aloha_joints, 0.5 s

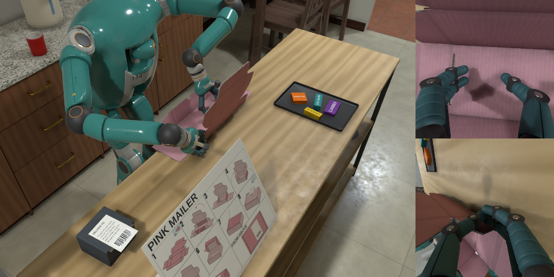R joints 72 59 -45 75 -66 72 -77, 582 -172 37, 2 70 -71, 15 -71 -69, 0, tips 0 -5 144, 12 3 146, -12 4 146. L joints 110 41 -91 112 -114 81 11, 485 33 23, 40 7 -91, 3 -100 -7, 58, tips 0 38 145, 12 -37 146, -12 -37 147. Torso joints 434. Base. Camera 1178 -984 995, -43 60 -68, 81 58 0
[1.921, 0.716, -1.581, 1.961, -1.984, 1.408, 0.183, 0.46, 0.000, 0.038, 0.145, 0.012, -0.037, 0.146, -0.012, -0.037, 0.147, 1.257, 1.029, -0.788, 1.311, -1.149, 1.249, -1.342, 0.00, 0.000, -0.005, 0.144, 0.012, 0.003, 0.146, -0.012, 0.004, 0.146, 0.434, 0.000, 0.000, 0.000]

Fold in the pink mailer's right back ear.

[1.902, 0.708, -1.592, 1.953, -2.007, 1.397, 0.190, 0.46, 0.000, 0.038, 0.145, 0.012, -0.036, 0.147, -0.012, -0.037, 0.147, 1.156, 1.246, -0.825, 1.809, -1.348, 0.967, -0.805, 0.00, 0.000, -0.001, 0.142, 0.012, -0.001, 0.144, -0.012, 0.001, 0.144, 0.433, 0.000, 0.000, 0.000]
